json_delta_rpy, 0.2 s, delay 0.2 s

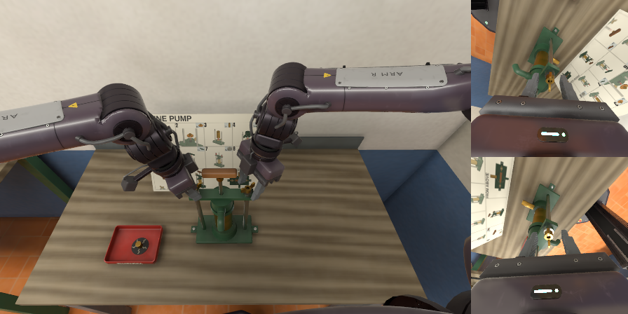R 436 -106 275, -10 24 -97, -92 -39 0, 48. L 460 37 274, 7 -25 -97, 96 28 0, 43. Base. Head -10 50. Camera 132 -14 776, 63 -12 -77, -18 -98 0

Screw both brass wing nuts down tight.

{"right": {"position": {"x": -1.1, "y": -0.9, "z": 0.2}, "rotation": {"roll": 0.0, "pitch": 0.0, "yaw": -1.0}, "grip": 0.51}, "left": {"position": {"x": -0.6, "y": -1.0, "z": 0.7}, "rotation": {"roll": 0.1, "pitch": 0.1, "yaw": -1.2}, "grip": 0.51}}
